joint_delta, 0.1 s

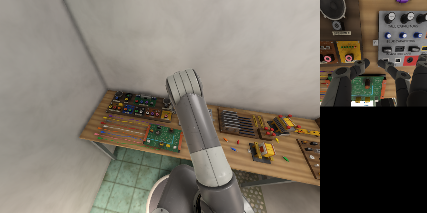R joints -49 55 -24 92 14 46 80, 567 307 95, 2 -4 -100, 20 -98 5, 22, tips 0 -23 176, 30 121 160, 0 21 178, -30 122 159. Torso joints 869. Base. Head 26 53. Camera 6 190 930, 53 26 -80, 44 -90 0

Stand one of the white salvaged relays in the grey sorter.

R470455544580473435412501t500500500i500504497m500500500r500502498 B500500500 E499500
